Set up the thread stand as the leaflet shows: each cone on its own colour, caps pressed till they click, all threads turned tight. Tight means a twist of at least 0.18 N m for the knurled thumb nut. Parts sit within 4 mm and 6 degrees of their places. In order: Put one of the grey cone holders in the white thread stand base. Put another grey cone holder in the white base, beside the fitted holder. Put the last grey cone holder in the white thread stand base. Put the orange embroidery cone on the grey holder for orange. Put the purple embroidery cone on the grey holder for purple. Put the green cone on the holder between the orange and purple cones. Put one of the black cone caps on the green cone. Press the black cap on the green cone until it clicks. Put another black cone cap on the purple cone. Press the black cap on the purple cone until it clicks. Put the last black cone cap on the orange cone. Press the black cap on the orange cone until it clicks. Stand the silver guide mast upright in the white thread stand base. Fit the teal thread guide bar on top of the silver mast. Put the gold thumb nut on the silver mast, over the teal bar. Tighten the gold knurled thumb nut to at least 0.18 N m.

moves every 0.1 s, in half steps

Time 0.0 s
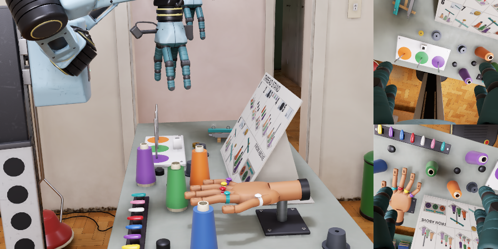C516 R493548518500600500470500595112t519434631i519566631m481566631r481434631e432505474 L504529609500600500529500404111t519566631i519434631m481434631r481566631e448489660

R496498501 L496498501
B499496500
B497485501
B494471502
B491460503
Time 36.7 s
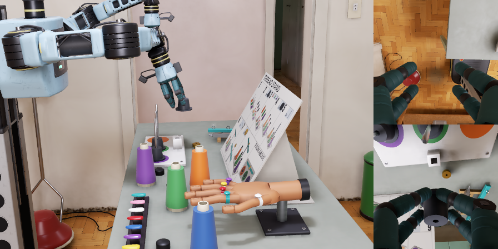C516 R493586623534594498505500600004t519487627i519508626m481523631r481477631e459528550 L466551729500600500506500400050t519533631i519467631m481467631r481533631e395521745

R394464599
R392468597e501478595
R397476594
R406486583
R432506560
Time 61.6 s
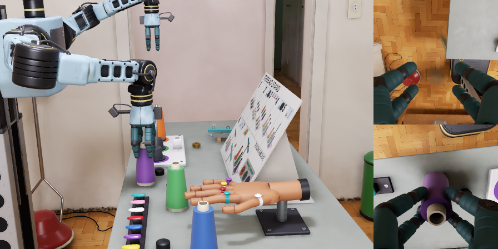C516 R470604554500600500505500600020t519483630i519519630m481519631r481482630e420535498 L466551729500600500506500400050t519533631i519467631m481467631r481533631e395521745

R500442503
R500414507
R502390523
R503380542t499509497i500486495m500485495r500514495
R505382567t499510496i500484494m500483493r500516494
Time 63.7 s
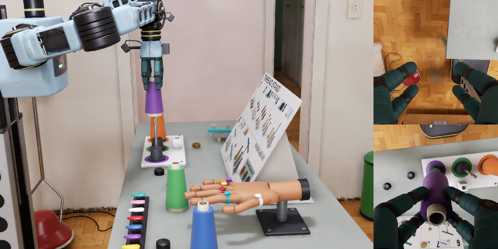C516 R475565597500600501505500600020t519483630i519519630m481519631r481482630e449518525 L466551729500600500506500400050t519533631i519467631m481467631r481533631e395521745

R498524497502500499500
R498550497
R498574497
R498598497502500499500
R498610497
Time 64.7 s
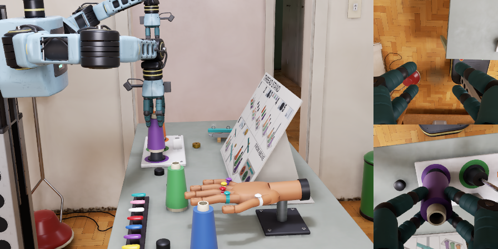C516 R475596597500600501505499600020t519483630i519519630m481519631r481482630e450531524 L466551729500600500506500400050t519533631i519467631m481467631r481533631e395521745

R497538500
R499522498
hold
hold
hold
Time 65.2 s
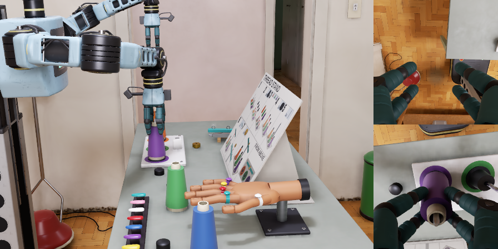C516 R475601597501600501505499600020t519483630i519519630m481519631r481482630e450533525 L466551729500600500506500400050t519533631i519467631m481467631r481533631e395521745

Rt500506498i500491497m500490497r500509497
Rt500500499i500500501m500499500r500499500
R498498497t500498500i500502500m500502500r500498500
R498494497t500496500i500504500m500504500r500496500
R498486497t500489501i500511500m500511500r500490500
R499470498t499485501i500514500m500514500r500486500
R498438494500504500500t499489500i500510500m500510500r500489500
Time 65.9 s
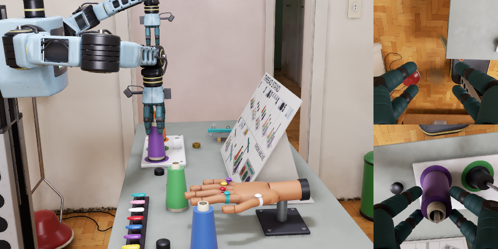C516 R475599596501600501505499600035t519475631i519526631m481526631r481475631e450532524 L466551729500600500506500400050t519533631i519467631m481467631r481533631e395521745

R501410484500508500500t500496500i500505500m500504500r500495500
R508398453500516500500i500501500
R514406419500524500500e455462443
R522436385500528500500
R527468364498528501500
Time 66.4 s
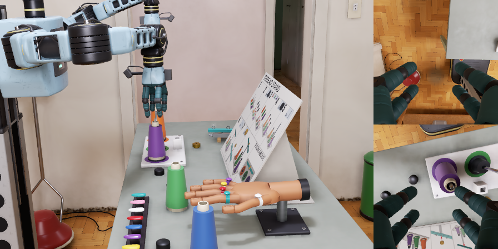C516 R477582587501600502516498599049t519468631i519533631m481533631r481468631e444526517 L466551730500600500506500400050t519533631i519467631m481467631r481533631e395521745

R530496352498528501500
R530510347498526501500
R530518344498526501500
R530520344498526501500
R530522344498526501500
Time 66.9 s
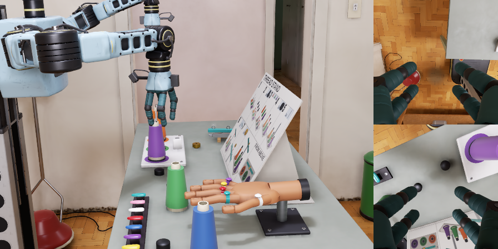C516 R484583559501600502533498595049t519468631i519533631m481533631r481468631e430529503 L466551729500600500506500400050t519533631i519467631m481467631r481533631e395521745

R530522344498526501500e443508467
R530522344497526500500
R531520346497526500500
R529520353497524500500
R526520362497522500500
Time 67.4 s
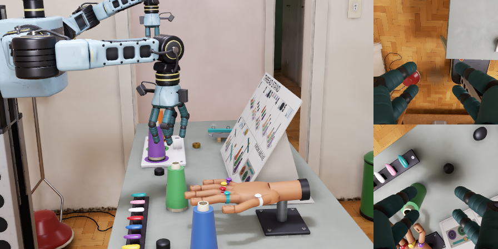C516 R490587530500600501548499588049t519468631i519533631m481533631r481468631e420531498 L466551729500600500506500400050t519533631i519467631m481467631r481533631e395521745

R521516387497516500500
R516512418497510500500
R507508451
R503504476
hold
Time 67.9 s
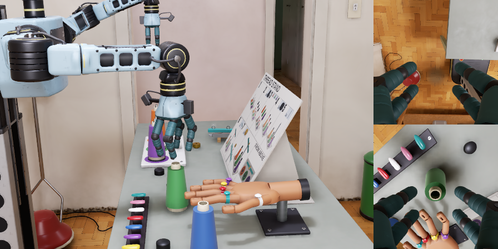C516 R493589514500600501554499584049t519468631i519533631m481533631r481468631e418532497 L466551729500600500506500400050t519533631i519467631m481467631r481533631e395521745

hold
hold
hold
R498512501i500499500
R500528500
R500556500
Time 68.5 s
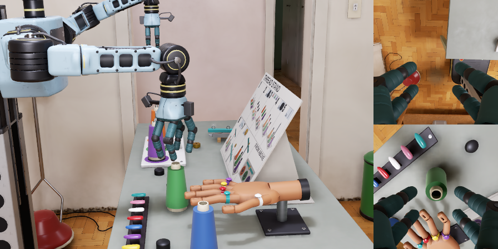C516 R493590514500600500554500584049t519468631i519533631m481533631r481468631e419532497 L466551729500600500506500400050t519533631i519467631m481467631r481533631e395521745

R500574500
R498574501
R497560502
R496538501
R497518500
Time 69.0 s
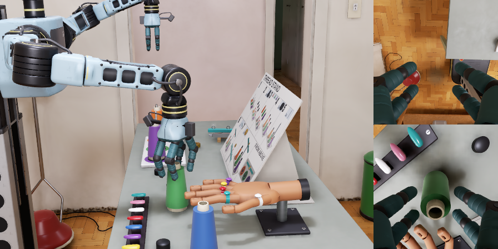C516 R493603514500600500554500584048t519468631i519532631m481532631r481468631e420534498 L466551729500600500506500400050t519533631i519467631m481467631r481533631e395521745

hold
hold
hold
Rt500506500i500494500m500494500r500506500
Rt500512500i500488500m500488500r500512500
Rt500512500i500488500m500488500
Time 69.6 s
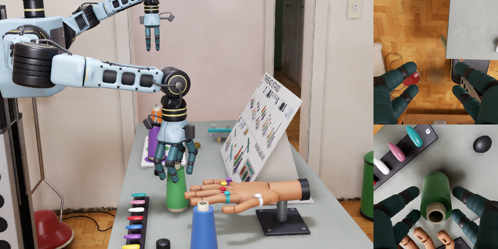C516 R493604514500600500554500584039t519473631i519528631m481528631r481472631e420535498 L466551729500600500506500400050t519533631i519467631m481467631r481533631e395521745

Ri500489500m500489500r500511500
Rt500503499i500494499m500494499r500505499
Rt500506498i500490497m500491497r500509498
R498498501t500509497i500487495m500489495r500511496
R498486501r500511496
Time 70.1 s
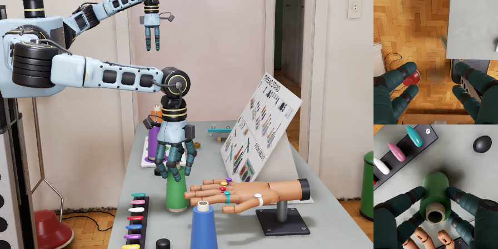C516 R493604514500600500554500584024t519480631i519520631m481519631r481480631e420535498 L466551729500600500506500400050t519533631i519467631m481467631r481533631e395521745

R497470507
R492446527i500489496m500491497e500482500 Le502496499
R489428554t499507498
R483422588i500488496m500490497r500511496
R477426614t499509497i500486495m500488496r500513496
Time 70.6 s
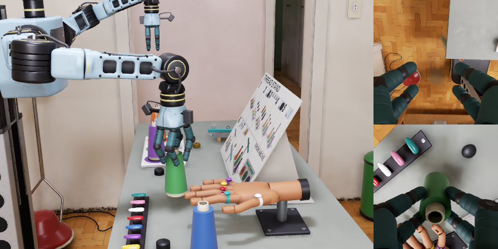C516 R492595520501600500554500584023t519481630i519520630m481519630r481481630e419532498 L466551729500600500506500400050t519533631i519467631m481467631r481533631e395521745

R473430629t500510496i500484494m500486495r500514495
R473434636t500511496m500485494r500515494
R473434639i500483493
R473436639500500500500
R471436640e559472539
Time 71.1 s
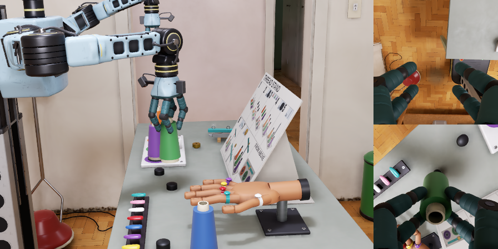C516 R488582546501600500554500584022t519481630i519519630m481518630r481482630e426529501 L466551729500600500506500400050t519533631i519467631m481467631r481533631e395521745

R471436640e566466549
R471436640e569464557
R471436640e569460564
R471436640
R471436640
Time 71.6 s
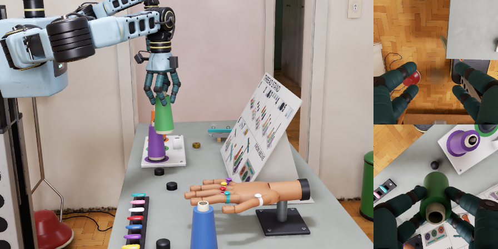C516 R483570572500600499554500584022t519481630i519519630m481518630r481482630e438522511 L466551729500600500506500400050t519533631i519467631m481467631r481533631e395521745

R471436640
R472436642
R471436640
R471438640e549456612
R472450642e541458618
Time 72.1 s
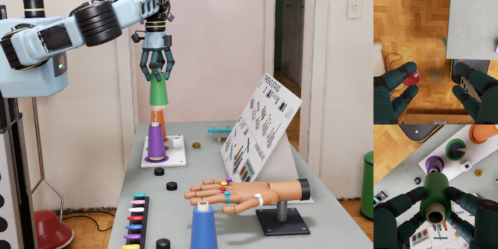C516 R478558599500600499554501584022t519481630i519519630m481518630r481482630e450515530 L466551729500600500506500400050t519533631i519467631m481467631r481533631e395521745

R472468637
R475512615
R480552587
R488570550
R493564525502500499500
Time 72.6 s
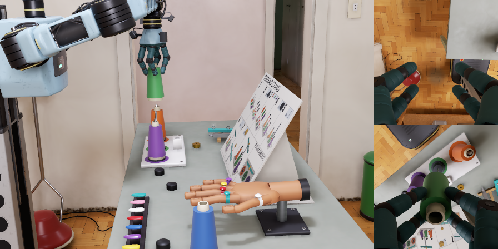C516 R474558620500600499554501584022t519481630i519519630m481518630r481482630e456513547 L466551730500600500506500400050t519533631i519467631m481467631r481533631e395521745

R496542508
hold
hold
hold
hold
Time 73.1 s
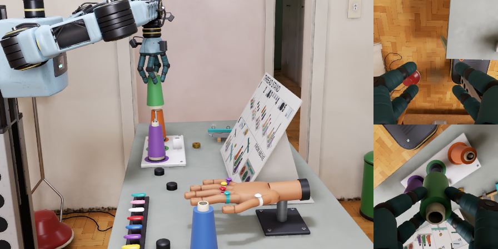C516 R474566622500600500555500584022t519481630i519519630m481518630r481482630e457515548 L466551730500600500506500400050t519533631i519467631m481467631r481533631e395521745

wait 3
R498498497
hold
R498498494
hold
R498498497
hold
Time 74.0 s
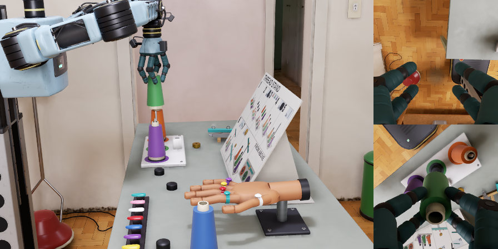C516 R474565622500600500554500584022t519481630i519519630m481518630r481482630e457515548 L466551729500600500506500400050t519533631i519467631m481467631r481533631e395521745

hold
R499508498
R499522498501500502500
R499550498m500486495e504518499
R498574497e506528498
R498598497e508540497
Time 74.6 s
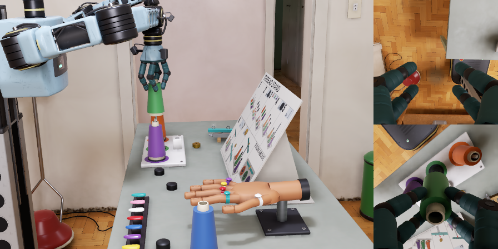C516 R474573622499600500554501584022t519481630i519519630m481518630r481482630e457517548 L466551729500600500506500400050t519533631i519467631m481467631r481533631e395521745

R498610497e509548499
R498616497e508550501
R498610497
R496594498
R497572500
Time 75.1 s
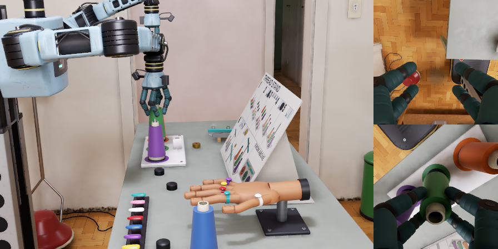C516 R474594622499600500555501584022t519481630i519519630m481518630r481482630e459526548 L466551729500600500506500400050t519533631i519467631m481467631r481533631e395521745

R496554498
R496538498
R498524497
hold
hold
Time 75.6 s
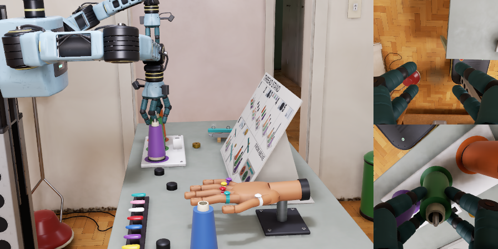C516 R474600622499600500555500584022t519481630i519519630m481518630r481482630e459530548 L466551729500600500506500400050t519533631i519467631m481467631r481533631e395521745

R499500498
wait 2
Rt500505498i500491497m500493498r500508497
R499498498t500501500i500501500m500501500r500501500
R499496498t500498500i500502500m500502500r500498500
R499494498t500496500i500504500m500504500r500496500
R499486498t500489500i500510500m500511500r500489500
R498470497t499487500i500512500m500513500r500486500
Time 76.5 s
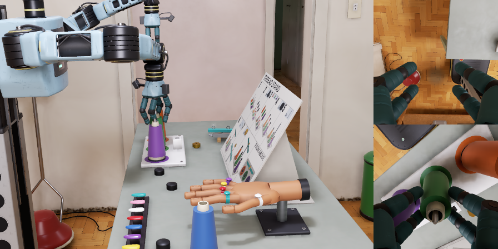C516 R474599622499600500555500584037t519474630i519526630m481526630r481475630e459530548 L466551729500600500506500400050t519533631i519467631m481467631r481533631e395521745

R500440493t499491501i500509501m500510501r500490501
R500412483500498500500i500504501m500505501r500495501e493458483
R508400453498496497500e485448457
R515408421497494495500
R522440389495492493500
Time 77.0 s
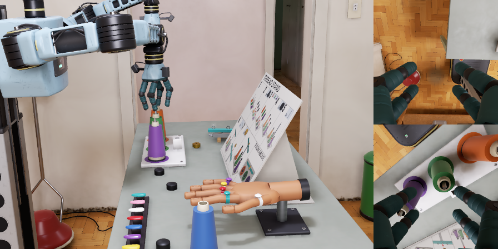C516 R476584615501600499553500585049t518467631i519533631m481533631r481467631e457523543 L466551730500600500506500400050t519533631i519467631m481467631r481533631e395521745

R528476366495492493500
R532504353495492493500
R534520349495492493500e443514391
R533526348495492493500e437512400
R533528348495492493500
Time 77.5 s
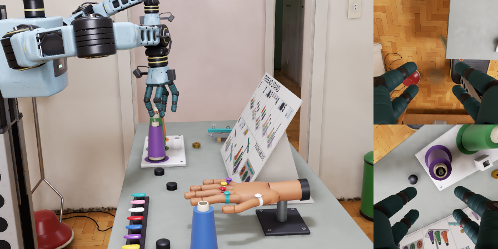C516 R482585588506600498548499588049t518467631i519533631m481533631r481467631e448523522 L466551729500600500506500400050t519533631i519467631m481467631r481533631e395521745

R531530349494494495500
R531530349495494493500
R531530349495494493500
R531534349495492493500
R529548357495492493500
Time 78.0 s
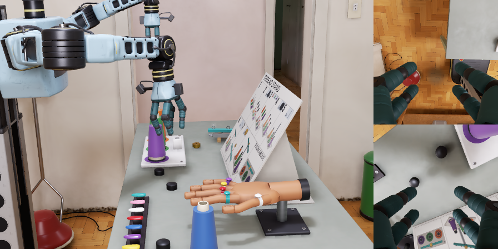C516 R489590559511599496544499590049t518467631i519533631m481533631r481467631e433528506 L466551729500600500506500400050t519533631i519467631m481467631r481533631e395521745

R527566368494492492500e446522462
R523590396494492492500
R513604425494492492500
R506594457
R501574477
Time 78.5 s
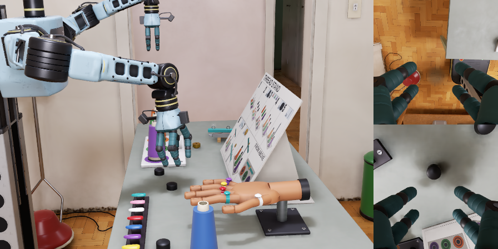C516 R493605543515599494539499592049t518467631i519533631m481533631r481467631e426532501 L466551729500600500506500400050t519533631i519467631m481467631r481533631e395520745

R500544490
R498524497
hold
hold
hold
hold
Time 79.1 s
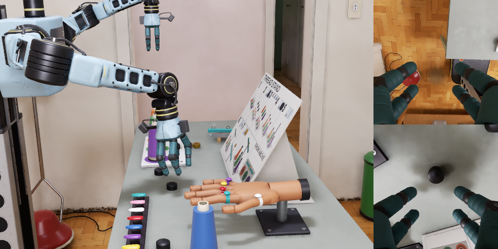C516 R493611542516599494539500592049t518467631i519533631m481533631r481467631e426534501 L466551729500600500506500400050t519533631i519467631m481467631r481533631e395521745

hold
hold
R498498501
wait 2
R498510501t500502500i500496500m500497500r500503500
R498524501t500507499i500490498m500490498r500510498
R498546501499500498500t500503499i500496499m500496499r500504499
R498562501t500508499i500489498m500488498r500511498
R497562500t500499501i500503501m500502501r500497501
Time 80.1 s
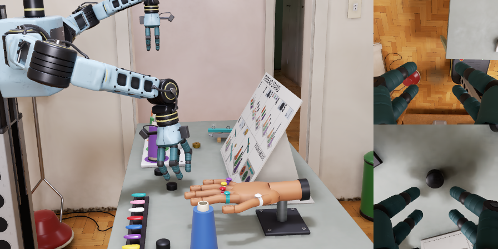C516 R493617542516599493539500592037t518472630i519526630m481526630r481474630e428536502 L466551729500600500506500400050t519533631i519467631m481467631r481533631e395520745

R497550500i500504501
R497532500m500506501
R497516500
Rr500499500
hold
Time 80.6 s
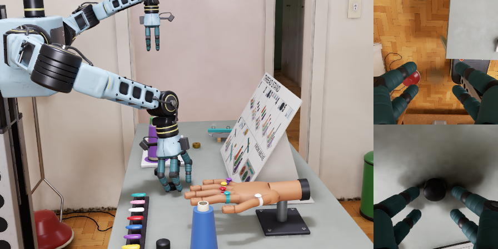C516 R493623542516598493539500592042t518471631i519529631m481529631r481471631e429538503 L466551729500600500506500400050t519533631i519467631m481467631r481533631e395521745

hold
Rt500507500i500494500m500494500r500506500
Rt500513500i500488500m500488500r500512500
Rt500513500i500488500m500488500r500512500
Rt500506500i500488500m500488500r500512500
Rt500505498i500492497m500495498r500505498
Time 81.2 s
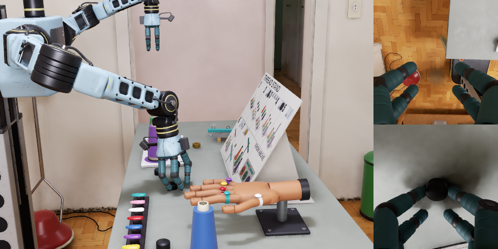C516 R493623542516598493539500592026t518480632i519522632m481518631r481482631e429538503 L466551729500600500506500400050t519533631i519467631m481467631r481533631e395520745

Rt500513494i500479491m500485493r500515493
Rt500522489i500468483m500475486r500525486
Rt500523488i500465481m500475485r500525485
R497496500t500525489i500463480m500482489r500519489
R497486500t500524490
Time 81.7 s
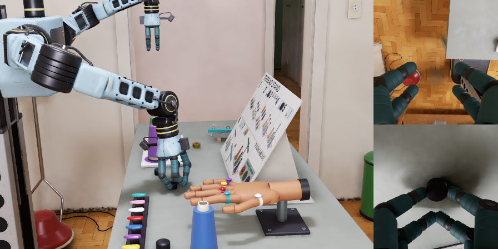C516 R493623542516598493539500592023t518482630i519521631m481505625r481495625e429538503 L466551729500600500506500400050t519533631i519467631m481467631r481533631e395520745

R498468501m500483490r500517490e498484497
R497438510
R494412523
R490396551
R483394578
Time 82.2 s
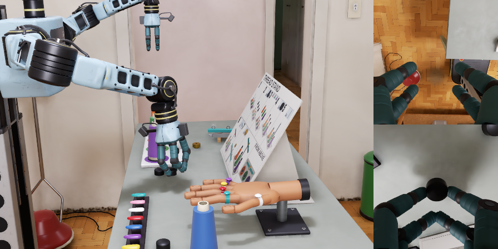C516 R493614544517598493539500592023t518482630i519521631m481505626r481495626e428534502 L466551729500600500506500400050t519533631i519467631m481467631r481533631e395521745

R477404604
R474414620
R473422629e564470553
R473426632e568462562
R473428632
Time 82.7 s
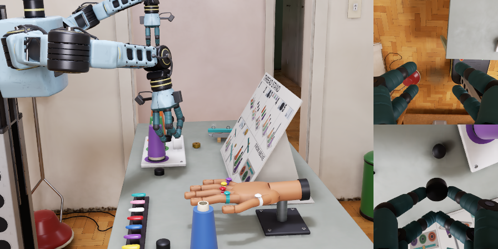C516 R489595568516598493539500592023t518482630i519521631m481505626r481495626e437529509 L466551729500600500506500400050t519533631i519467631m481467631r481533631e395521745

R471430633
R471430633
R471428633
R471430633
R471430633e551462608
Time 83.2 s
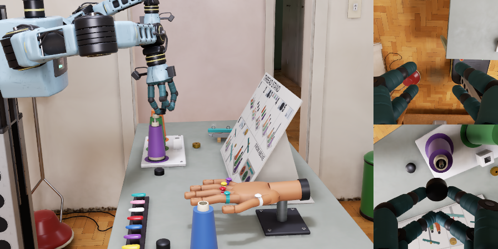C516 R484581593516598493539500592023t518482630i519521631m481505626r481495626e450522525 L466551729500600500506500400050t519533631i519467631m481467631r481533631e395521745

R470440636e545464617
R471460633e538472617
R475504610502500499500
R480548583
R487568548
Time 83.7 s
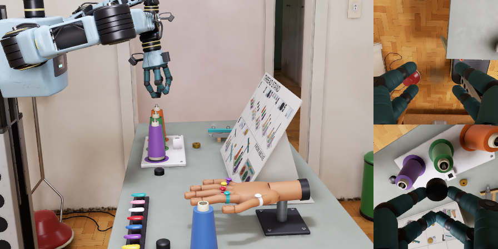C516 R479575616516598492539501592023t518482630i519521631m481505626r481495626e457518546 L466551730500600500506500400050t519533631i519467631m481467631r481533631e395521745

R493562522
R497542507
hold
hold
hold
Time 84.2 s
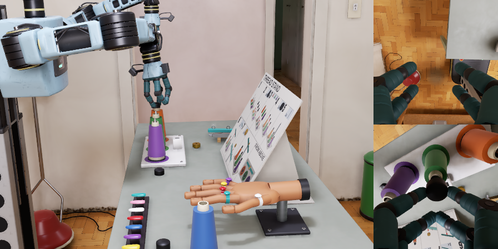C516 R478585620516598493539500592023t518482630i519521631m481505626r481495626e458522549 L466551729500600500506500400050t519533631i519467631m481467631r481533631e395521745

hold
hold
R498498497
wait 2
R497498495
Rt501523490i499463479
hold
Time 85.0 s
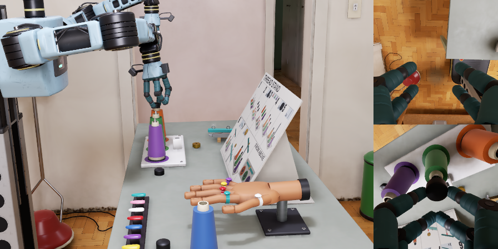C516 R478585620516598493539500592023t518482630i519521631m481505626r481495626e458522548 L466551729500600500506500400050t519533631i519467631m481467631r481533631e395521745

hold
hold
hold
R498502497499500498500
R498506497
R498510497
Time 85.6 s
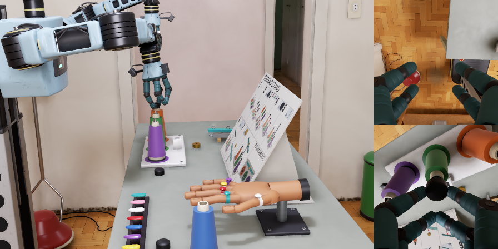C516 R478585620516598493539500592023t519482630i519521631m481505626r481495626e458522548 L466551729500600500506500400050t519533631i519467631m481467631r481533631e395521745

R498512497
R498512497
R499514498
R499514498
R499514498
